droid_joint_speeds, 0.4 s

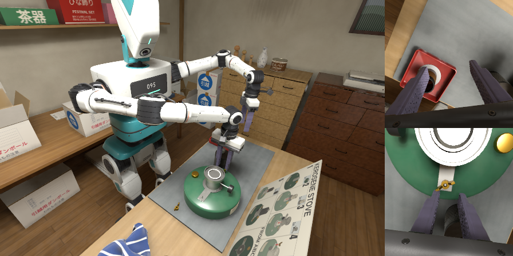R joints 97 -9 -109 54 -72 78 -33, 515 70 100, -1 0 -100, -100 -4 1, 34. L joints 115 55 -114 93 -76 86 -105, 485 330 182, 0 0 -100, 64 -77 0, 75. Torso joints 373. Base. Camera 755 -507 682, -50 68 -54, 79 61 5

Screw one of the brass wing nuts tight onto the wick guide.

[-0.04, 0.10, 0.02, 0.03, -0.07, 0.00, -0.61, 0.73, 0.00, 0.01, 0.00, 0.00, 0.00, 0.00, 0.00, 0.41, 0.000, 0.000, 0.000, 0.000]
